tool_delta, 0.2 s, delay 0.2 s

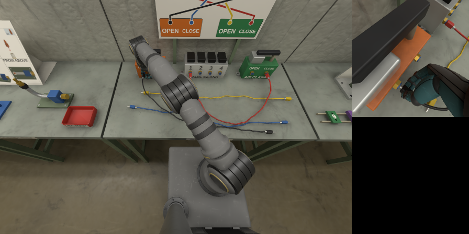R -172 562 560, -60 77 22, 79 62 0, 9, tips 13 29 104, 17 50 105, 4 50 105. Base. Head 0 62. Camera 618, 0 88 47, 100 0 0

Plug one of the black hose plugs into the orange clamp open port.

R508500501500500500491t506534481i499475487m500489495 E500500
